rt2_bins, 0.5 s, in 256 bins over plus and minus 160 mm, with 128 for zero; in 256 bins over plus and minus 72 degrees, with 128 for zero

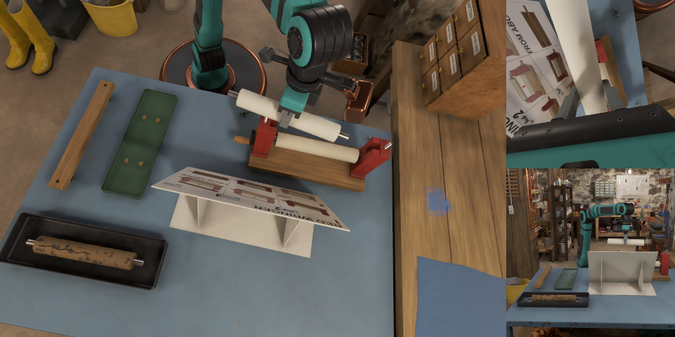R 591 390 272, 0 0 -100, -99 11 0, 43. Camera 966 345 805, -38 0 -93, -25 96 10

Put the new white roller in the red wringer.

0 140 150 113 128 129 140 177
